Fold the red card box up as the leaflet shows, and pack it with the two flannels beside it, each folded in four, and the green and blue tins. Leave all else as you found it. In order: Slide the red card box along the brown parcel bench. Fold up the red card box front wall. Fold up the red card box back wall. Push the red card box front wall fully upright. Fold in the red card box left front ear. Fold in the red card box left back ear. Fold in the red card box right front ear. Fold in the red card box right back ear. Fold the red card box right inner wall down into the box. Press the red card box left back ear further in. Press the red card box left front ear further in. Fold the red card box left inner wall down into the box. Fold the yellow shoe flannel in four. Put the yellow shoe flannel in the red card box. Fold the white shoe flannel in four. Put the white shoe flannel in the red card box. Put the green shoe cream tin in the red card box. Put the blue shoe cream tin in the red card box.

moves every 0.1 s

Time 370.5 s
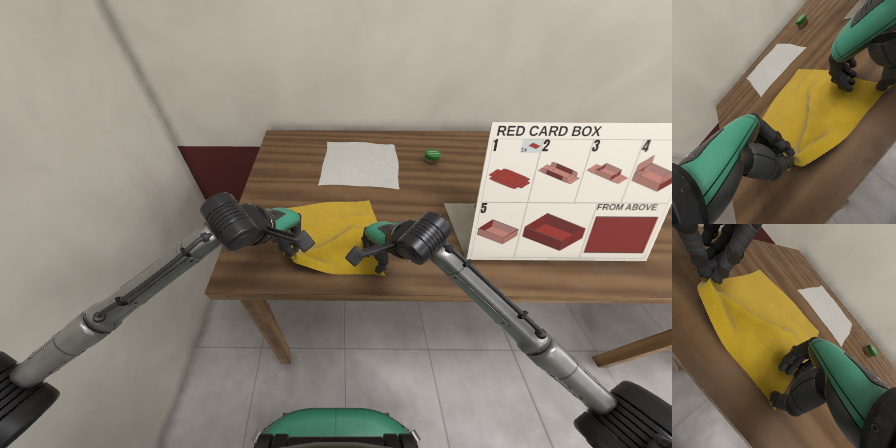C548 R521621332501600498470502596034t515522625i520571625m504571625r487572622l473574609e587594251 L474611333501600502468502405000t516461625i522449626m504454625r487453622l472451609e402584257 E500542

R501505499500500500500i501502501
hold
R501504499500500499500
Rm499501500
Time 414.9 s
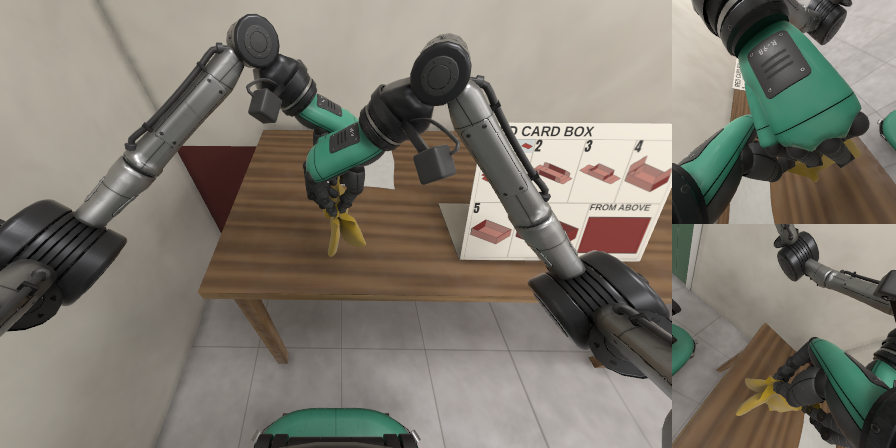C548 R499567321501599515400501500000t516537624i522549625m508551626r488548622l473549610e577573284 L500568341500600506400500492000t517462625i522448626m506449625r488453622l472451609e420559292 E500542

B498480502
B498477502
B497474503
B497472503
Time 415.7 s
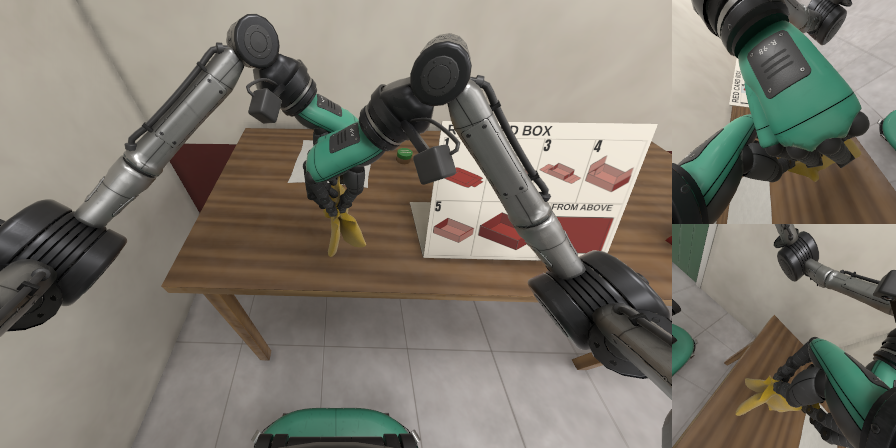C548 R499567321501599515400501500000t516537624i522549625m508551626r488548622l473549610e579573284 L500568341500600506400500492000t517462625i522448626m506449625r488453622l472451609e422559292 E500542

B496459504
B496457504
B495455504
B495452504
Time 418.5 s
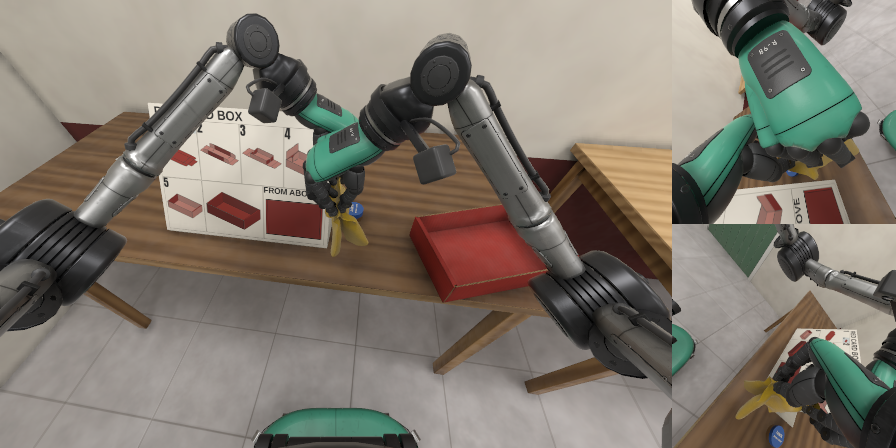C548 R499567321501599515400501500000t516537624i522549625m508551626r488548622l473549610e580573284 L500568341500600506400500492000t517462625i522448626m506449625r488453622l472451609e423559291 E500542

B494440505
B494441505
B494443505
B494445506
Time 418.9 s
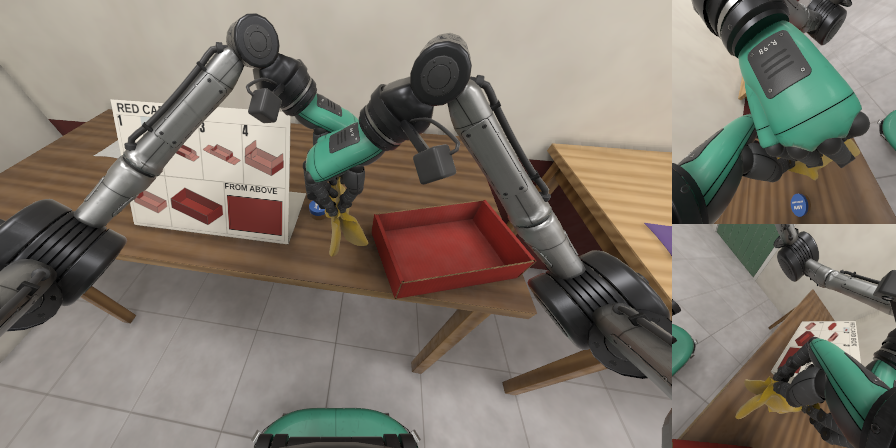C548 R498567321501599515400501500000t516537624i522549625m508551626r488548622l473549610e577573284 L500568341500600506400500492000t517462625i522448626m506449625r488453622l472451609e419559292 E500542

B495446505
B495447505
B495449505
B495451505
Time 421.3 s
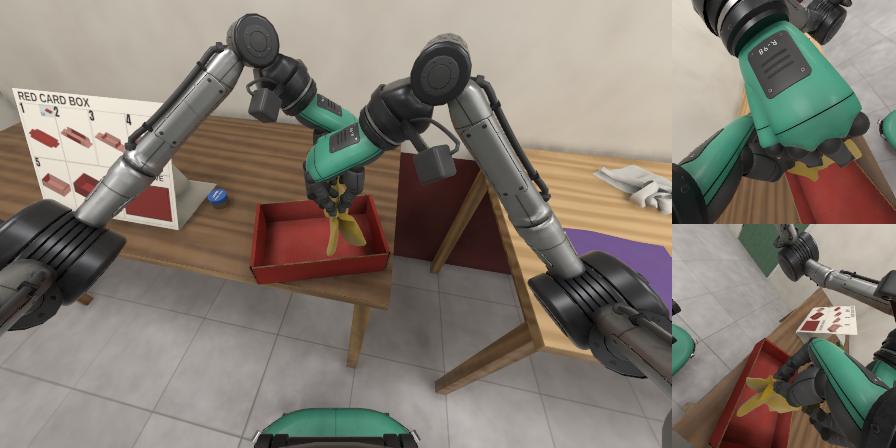C548 R499567321501599515400501500000t516537624i522549625m508551626r488548622l473549610e577573284 L500568341500600506400500492000t517462625i522448626m506449625r488453622l472451609e420559292 E500542

hold
hold
L500500500
hold
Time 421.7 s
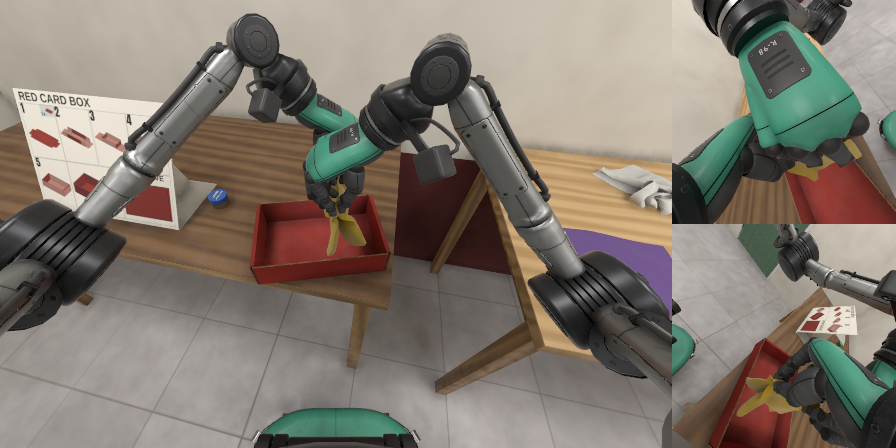C548 R499567321501599515400501500000t516537624i522549625m508551626r488548622l473549610e577573284 L500568341500600506400500492000t517462625i522448626m506449625r488453622l472451609e420559292 E500542

hold
hold
hold
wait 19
R503501505500499500500 L502501506500498500500
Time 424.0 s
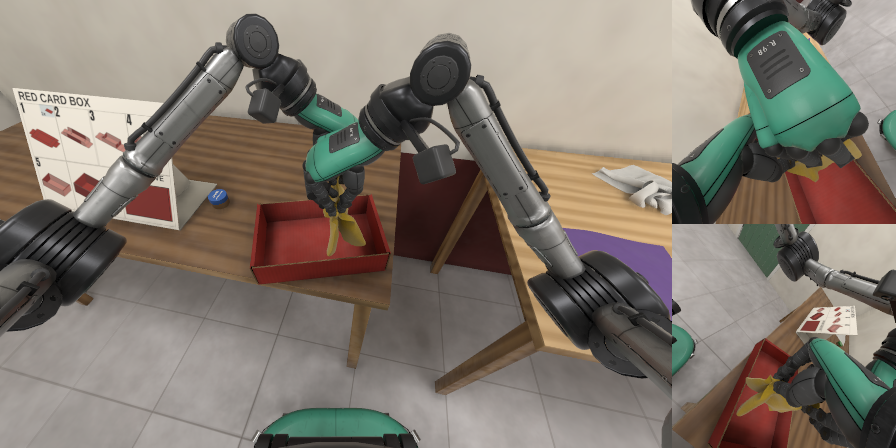C548 R499567321501599515400501499000t516537624i522549625m508551626r488548622l473549610e577573284 L500568341500600506400500491000t517462625i522448626m506449625r488453622l472451609e420559292 E500542

R506503511499497500500 L504504512500497500500
R508505514499496500500 L505506514500496500500
R509506515499496500500 L504507515500495500500
R509508514499496500500 L504508515500495500500
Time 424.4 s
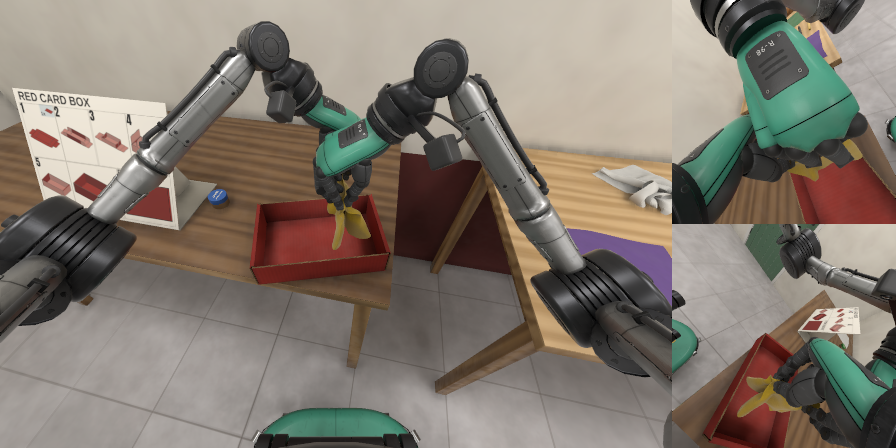C548 R502570327500599513400500494000t516537624i522549625m508551626r488548622l473549610e578572284 L502571347499600506401500485000t517462625i522448626m506449625r488453622l472451609e422558293 E500542

R509509513500496500500 L505510514500495500500
R509511512500495500500 L506512511500495500500
R509513510499495500500 L506514508500495500500
R508516507499497500500 L506517506
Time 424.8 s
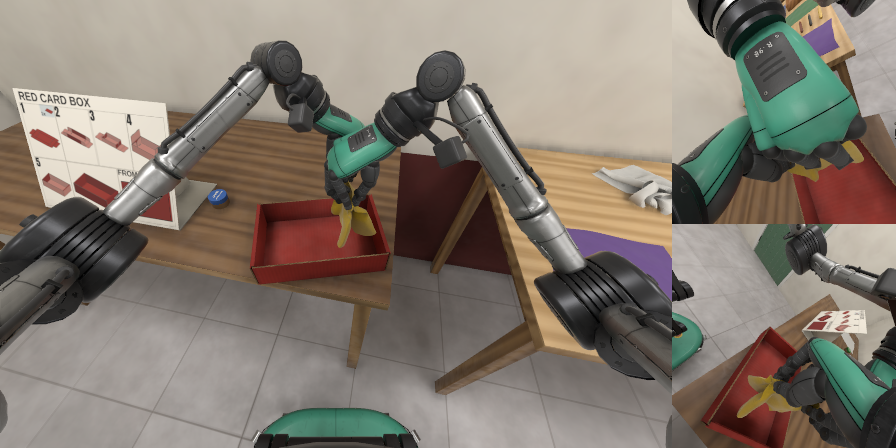C548 R505574331499599512401500487000t516537624i522549625m508551626r488548622l473549610e579572284 L504575352499600505402500478000t517462625i522448626m506449625r488453622l472451609e425559294 E500542

R507518504 L505518504500499499500
R507520503 L506519503
R507521502 L507520502
R509519502 L509517502
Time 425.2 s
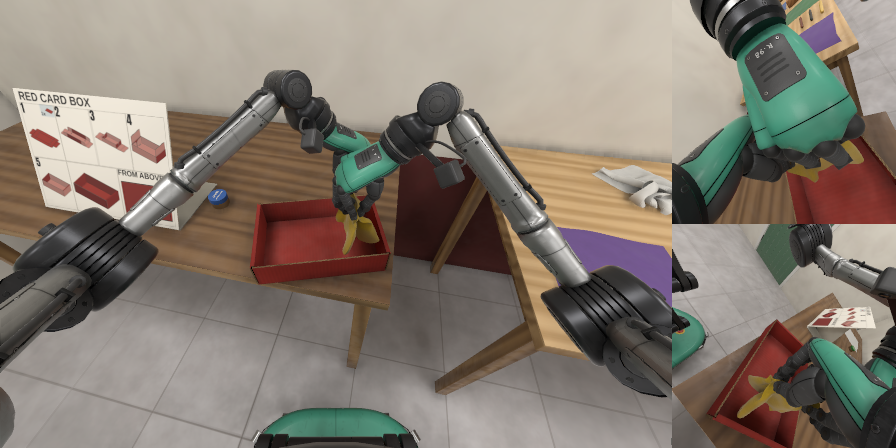C548 R508584333498599512401500486000t516537624i522549625m508551626r488548622l473549610e581575281 L507585353500600505403501478000t517462625i522448626m506449625r488453622l472451609e427562293 E500542

R512516502 L511514502
R515512502 L514512502
R516511501500499500500 L516511501
R515509501 L515509501
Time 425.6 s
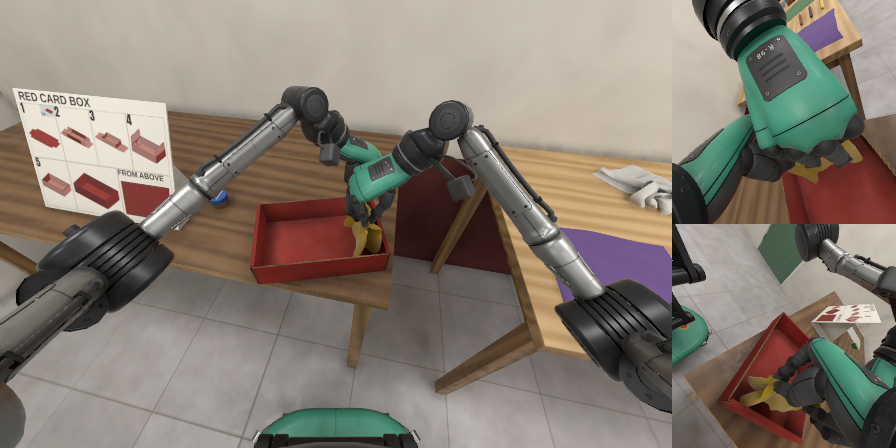C548 R515590334498599512401500486000t516537624i522549625m508551626r488548622l473549610e585577277 L513590354500600505403501478000t517462625i522448626m506449625r488453622l472451609e432564293 E500542

R514508501 L513508501
R512507502 L512506502
R511506501 L511505501
R507503500 L506502501
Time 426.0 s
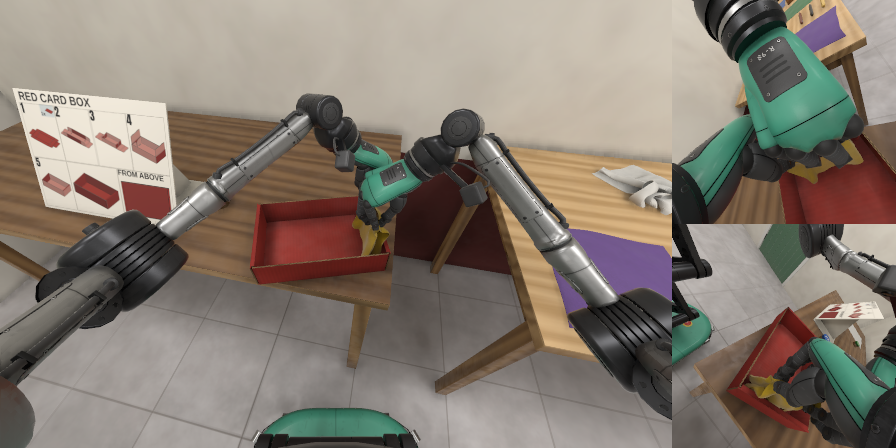C548 R520592335498599512401500486000t516537624i522549625m508551626r488548622l473549610e588578274 L518593355500600505403501478000t517462625i522448626m506449625r488453622l472451609e436564293 E500542

hold
hold
hold
hold
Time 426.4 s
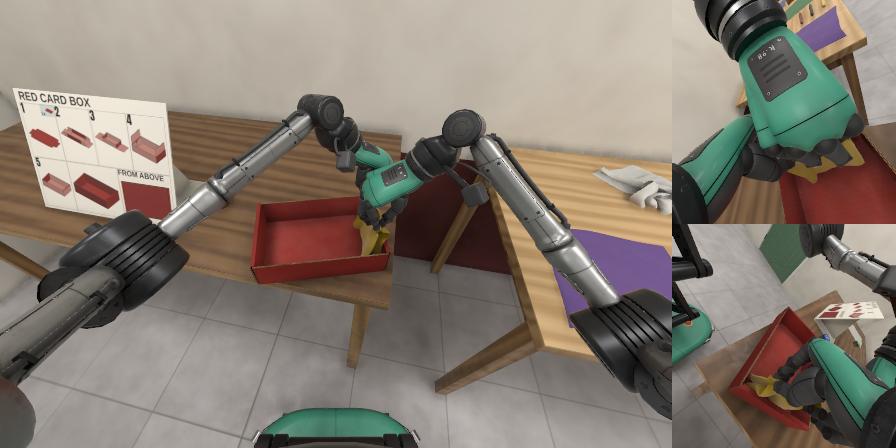C548 R520592335498599512401500486000t516537624i522549625m508551626r488548622l473549610e589578274 L518593355500600505403501478000t517462625i522448626m506449625r488453622l472451609e437564293 E500542

L500500500
hold
hold
hold
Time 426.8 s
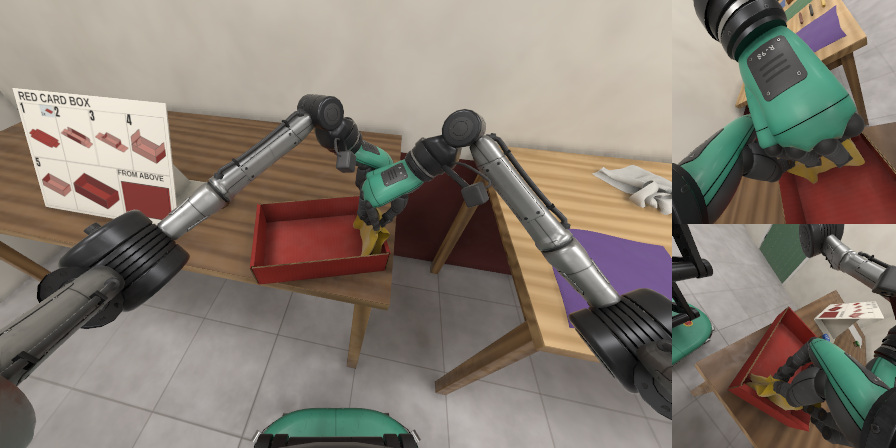C548 R520592335498599512401500486000t516537624i522549625m508551626r488548622l473549610e588578274 L518593355500600505403501478000t517462625i522448626m506449625r488453622l472451609e436564293 E500542

hold
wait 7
R498503500 L497503499
R495506499 L495506499
R492506498 L492507499
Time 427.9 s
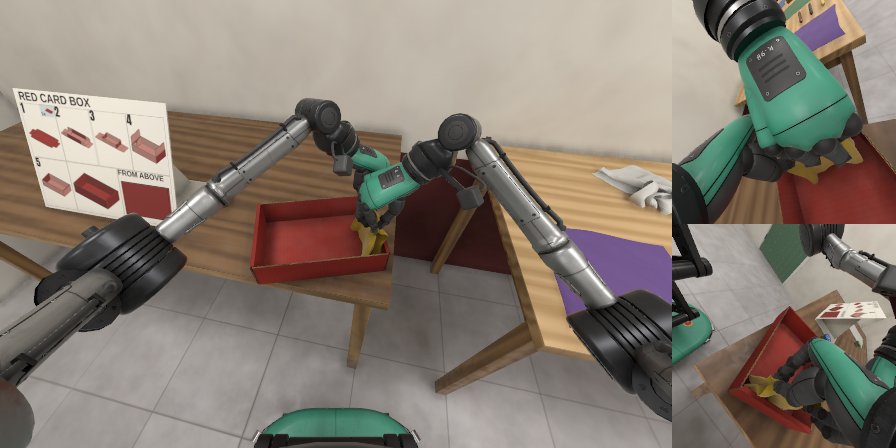C548 R518594335498599512401500486000t516537624i522549625m508551626r488548622l473549610e588578274 L517595355500600505403501478000t517462625i522448626m506449625r488453622l472451609e435565293 E500542

R490505498 L491505499
R489504498 L489504498
R488504498 L488504498
R488505498 L487505498
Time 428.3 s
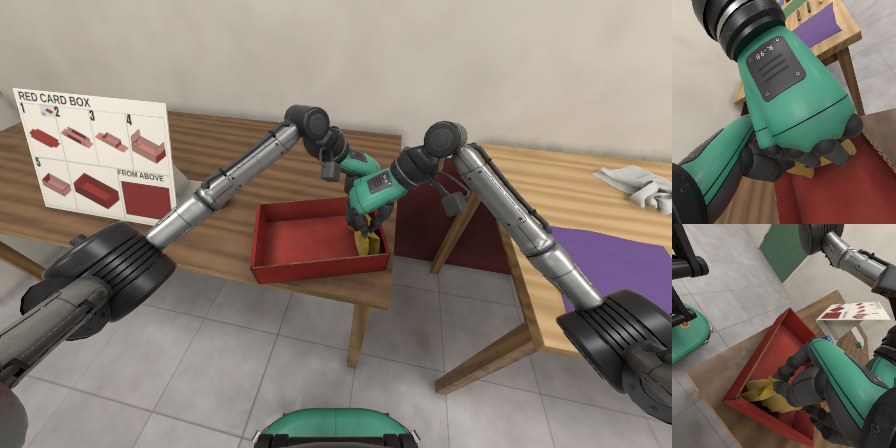C548 R513596334498599512401500486000t516537624i522549625m508551626r488548622l473549610e586579274 L512597354500600505403501478000t517462625i522448626m506449625r488453622l472451609e432567291 E500542

R488506498 L487506498
R488508498 L488508498
R488510498 L488510499
R488511498 L488511499
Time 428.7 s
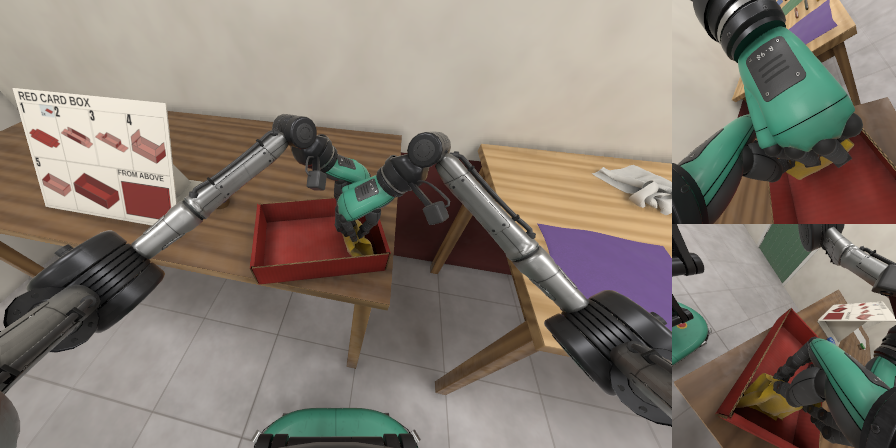C548 R508600333498599512401500486000t516537624i522549625m508551626r488548622l473549610e583581275 L507601353500600505403501478000t517462625i522448626m506449625r488453622l472451609e427569289 E500542

R488512497 L488512498
R488512497 L488512498
R488512498 L487512498
R487511498 L487512498
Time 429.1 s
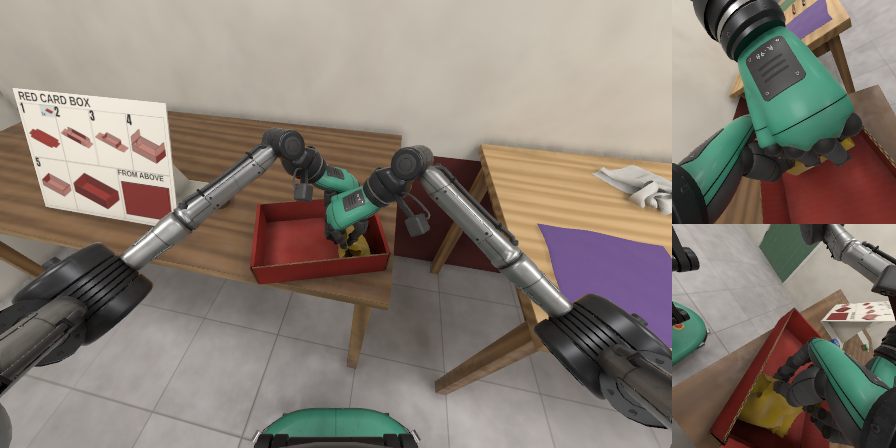C548 R503606333498599512401500486000t516537624i522549625m508551626r488548622l473549610e580583274 L501606352500600505403501478000t517462625i522448626m506449625r488453622l472451609e423572286 E500542

R487511497 L488511498
R488511497 L488511498
R489511498 L488511499
R489510498 L488510499e491500496
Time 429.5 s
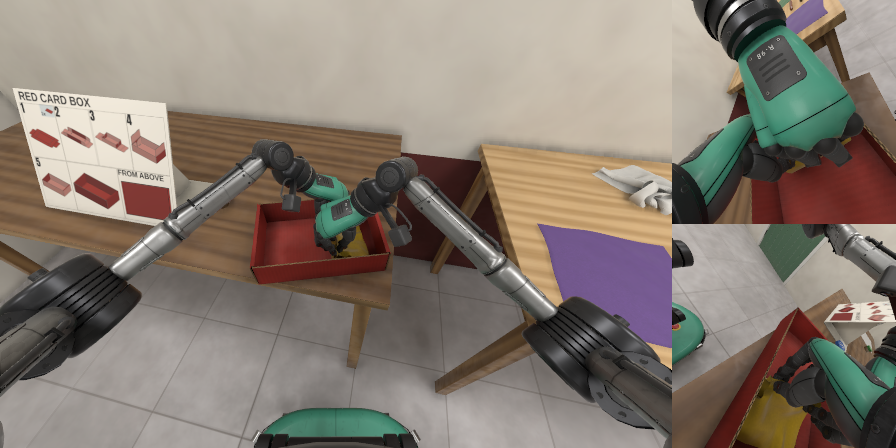C548 R498611332498599512401500486000t516537624i522549625m508551626r488548622l473549610e577584274 L496611352500600505403501478000t517462625i522448626m506449625r488453622l472451609e420574284 E500542

R489510498 L489510498
R489509498 L489508498
R490508498 L490508498
R490506498 L490507499
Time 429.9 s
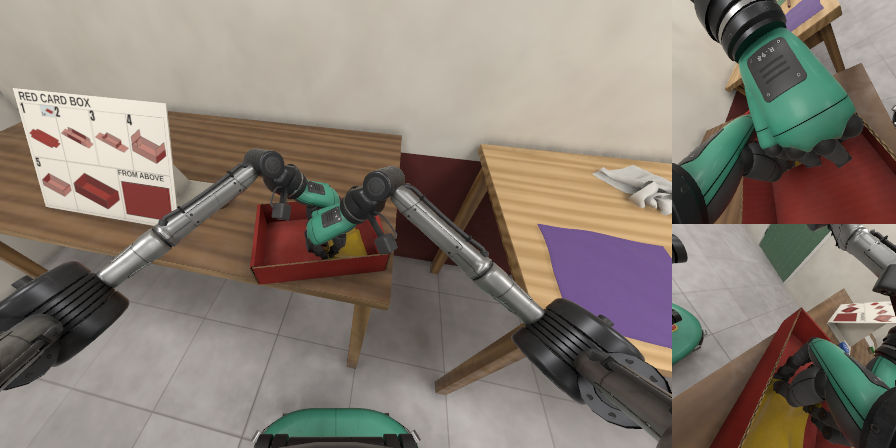C548 R493614331498599512401500486000t516537624i522549625m508551626r488548622l473549610e574586274 L492614351500600505403501478000t517462625i522448626m506449625r488453622l472451609e416574281 E500542

R490505498 L490506499
R491505498 L491505499
R492504498 L492504499
L495502499
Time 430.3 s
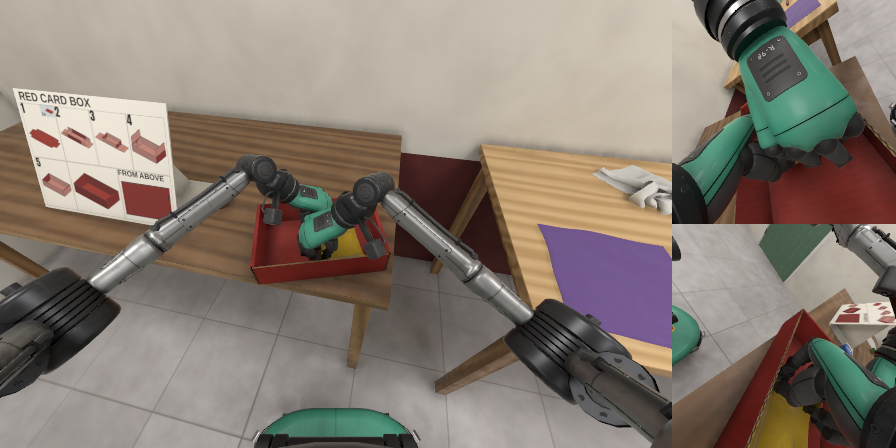C548 R489617330498599511401500486000t516537624i522549625m508551626r488548622l473549610e571586274 L488617351499600505403501478000t517462625i522448626m506449625r488453622l472451609e414575280 E500542

L498500500
R500499500
hold
Rt504538480 Lt504461479i496524488
Rt503527488i498488495m497494496r499505500l499505500 Lt502473487i497514494m498504497r499494501l499494501
Rt500503497i499507499m497507499r499513501l498516501 Lt499496497i499495499m499490500r499487501l498485501
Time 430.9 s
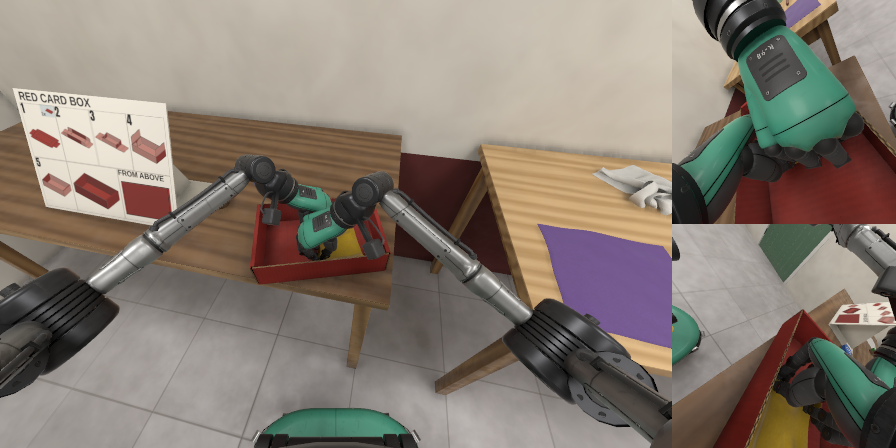C548 R489616331498599512401500486000t516538624i523550626m506552626r487551622l472552610e571586274 L488617351499600505403501478000t516462624i520447626m505448625r487449622l472447610e414575279 E500542

Rt499486500i499518501m498515500r499521500l500519500 Lt499514500i500484500m498484500r499479500l499480500
Rt499482501i499520500m498513499r500515500l500514500 Lt499518501i501482499m499486500r500484500l501485499
Rt499483502i499517500m499514500r501508499l500511499 Lt499517501i501485499m499488500r501492499
Rt500493500i500507499m499508500r501505499l501507499 Lt500507500i500494499r501495499l501494499
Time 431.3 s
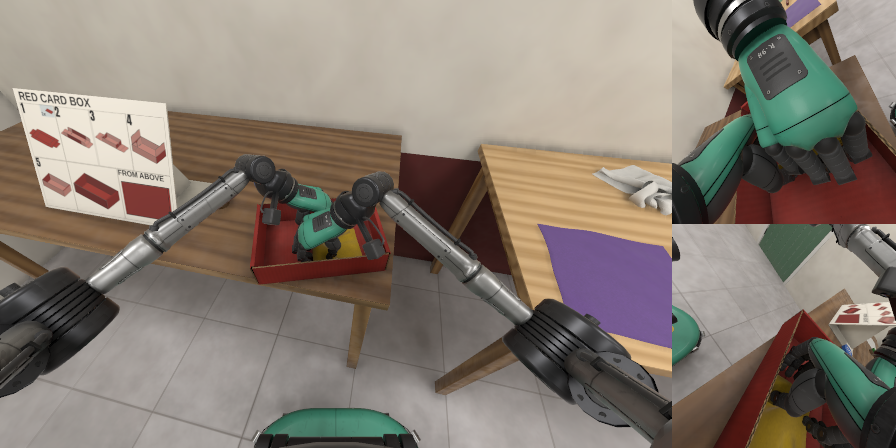C548 R489616330498599512401500486034t515522625i521571626m504569625r487568622l471571610e571586274 L488617351499600505403501478034t515478624i521429625m504430625r487432622l472429609e414575279 E500542

Rt500499500 Lt500501500i500499500
Ri500499500m500501500r500503500 Lm500499500r500497500
hold
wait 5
R499500500 L499500500
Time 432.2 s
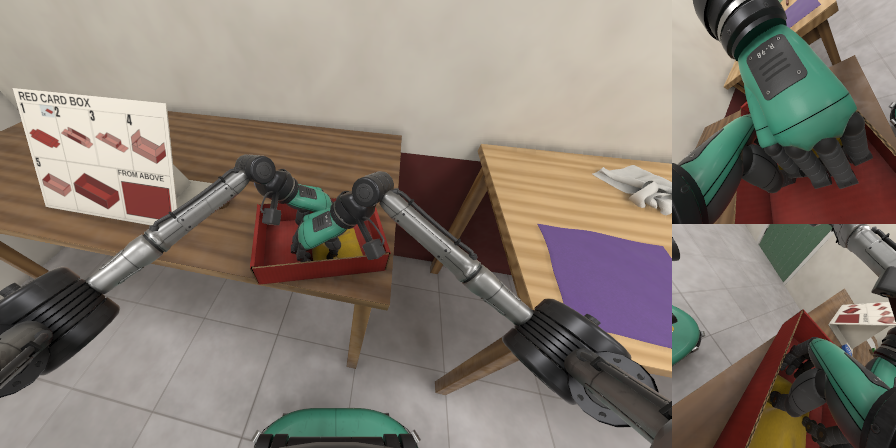C548 R489616330498599512401500486035t515522624i521571625m504572625r487572622l473574609e571586274 L488617351499600505403501478035t515478624i521429625m504428625r488428621l472426609e414575279 E500542

R498500499 L497500499
R496500499 L496499499
R496499499 L496499499
R496499500 L496499499
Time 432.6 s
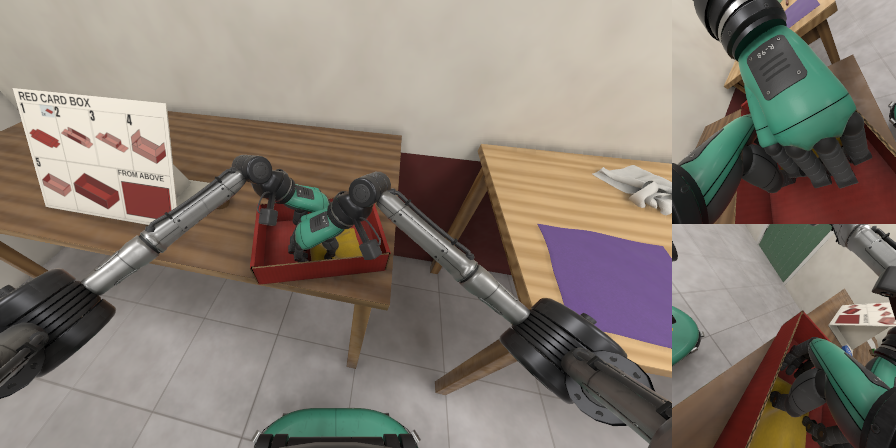C548 R488616330498599512401500486035t515522624i521571625m504572625r487572622l473574609e570586274 L486617350499600505403501478035t515478624i521429625m504428625r488428621l472426609e413575279 E500542

R496499499 L496499500
R497499499 L497498500
R497498499 L497499499
hold
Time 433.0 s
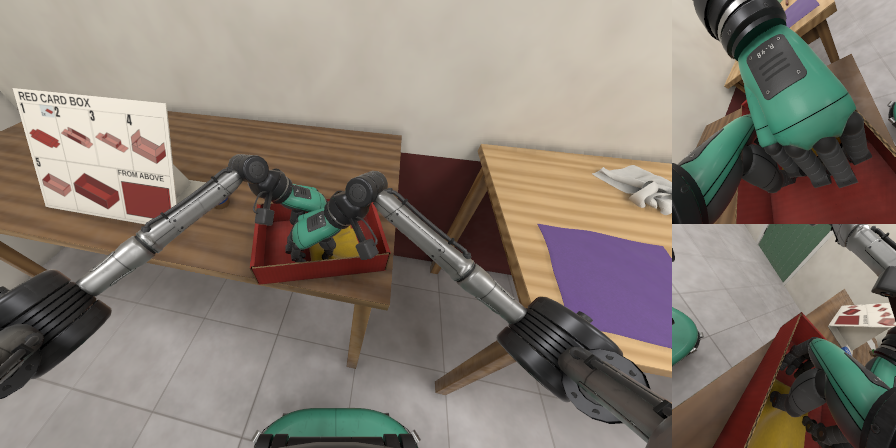C548 R486616330498599512401500486035t515522624i521571625m504572625r487572622l473574609e569586275 L485617350499600505403501478035t515478624i521429625m504428625r488428621l472426609e412575278 E500542

hold
hold
R499492500 L500492500
R498484500 L499485500
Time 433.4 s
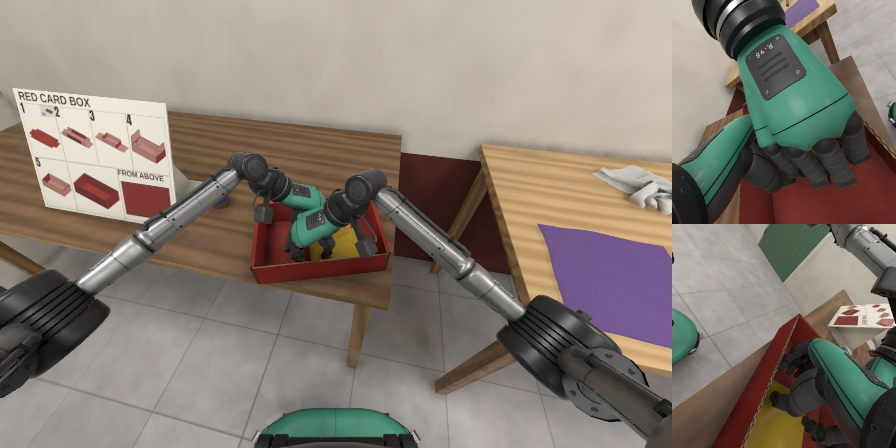C548 R486614330498599512401500486035t515522624i521571625m504572625r487572622l473574609e569586275 L484614350500600505403501478035t515478624i521429625m504428625r488428621l472426609e411574278 E500542

R499478500 L498480500
R499475500 L499478499
R500473500 L500475500
R501472500500501500500 L500474500500499500500
